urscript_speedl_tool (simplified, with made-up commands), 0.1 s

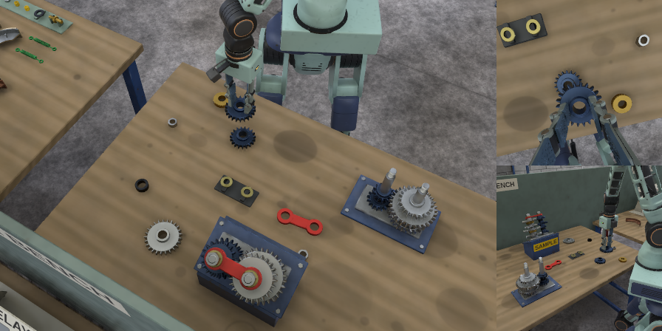R -24 1010 817, 0 100 -1, -87 0 50, 34. Base. Camera 1131, 0 85 52, 100 0 0

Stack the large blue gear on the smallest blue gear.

speedl(in_tool([0.029, -0.214, -0.063, 0.01, -0.01, -0.04]), a=5)
rq_move(214)
set_base([0.000, 0.000, 0.00])
